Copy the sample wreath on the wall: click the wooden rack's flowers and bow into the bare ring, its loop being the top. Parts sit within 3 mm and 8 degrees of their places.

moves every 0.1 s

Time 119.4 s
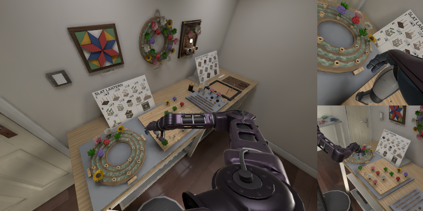C545 R494644333500600501412500547052t512507604i520571606m505572605r492534555l482533550e576583309 E474544

R548501493
R539508494500501500500
R530515496
R518518498
R509516498
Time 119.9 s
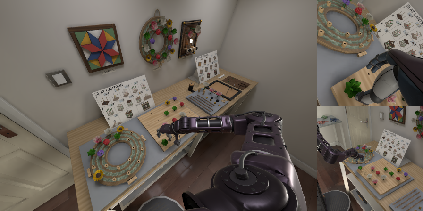C545 R510649331500600500412499548052t512507604i520571606m505572605r492534555l482533550e588577301 E474544

R503511499
hold
R499501499
hold
hold
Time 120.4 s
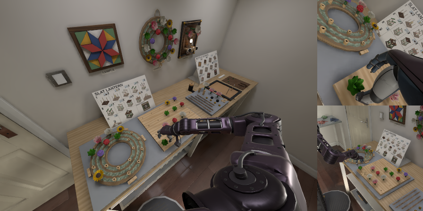C545 R510651331500600500412500548052t512507604i520571606m505572605r492534555l482533550e588578301 E474544

R499513499
R499525500t500505500i500496500m500495500
R499528499
R499520500t500505500i500496500m500496500
R499510499t500505500
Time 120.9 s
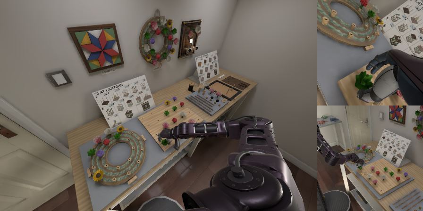C545 R510660331500600500412500548042t513512605i520567606m505567605r492534555l482533550e586583301 E474544

R500504499t500499500
Rt500499500
Ri500494500m500495500
hold
Ri500493500m500495500
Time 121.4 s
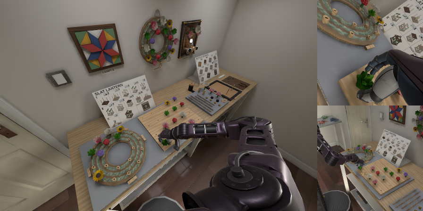C545 R510661331500600500412500548039t512511605i520562606m505563606r492534555l482533550e586583301 E474544

Rt500504500i499498500m500499500
Rt501509499i499497499m500498499r500500499l500500499
Rt501510499r500500497l500500498
Ri500495499m500496499
Rl501500498
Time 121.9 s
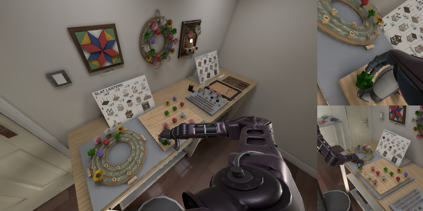C545 R510661331500600500412500548038t513512604i520562606m505563605r492534553l482533548e586583301 E474544

Rt500508499r500500498l501500498
Rr500500498
hold
Rr500501498l500501498
R499493499
R499482499
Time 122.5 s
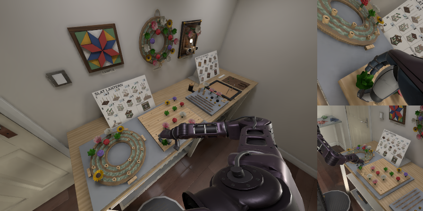C545 R510660331500600500412500548037t512512604i521562606m505563605r492534550l482534545e586583301 E474544

R499469500
R500461500
R496457498
R490458495e503481504
R480465491
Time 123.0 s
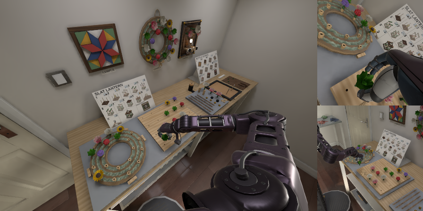C545 R509643330500600501412499548037t512512604i521562606m505563605r492534549l482534545e589575301 E474544

R469474488
R459486484
R450494481499501500500
R445498479
R443500477
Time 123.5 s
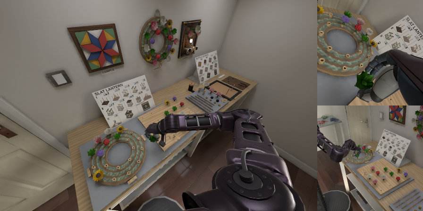C545 R490636323500600500413500549037t512512604i521562606m505563605r492534549l482534545e577582309 E474544

R443500477
R442500476
R442499477e440522511
R442499476e439518507
R442499477e438513504
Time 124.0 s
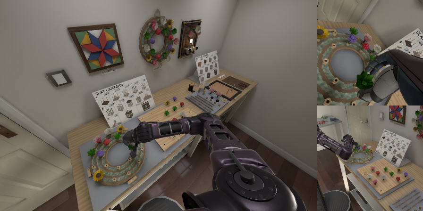C545 R463636312500600499413500549037t512512604i521562606m505563605r492534549l482534545e549595315 E474544

R443500476e437502505
R444500476e437489508
R448499479e440481507
R454502482e449487500
R460507484e458498492
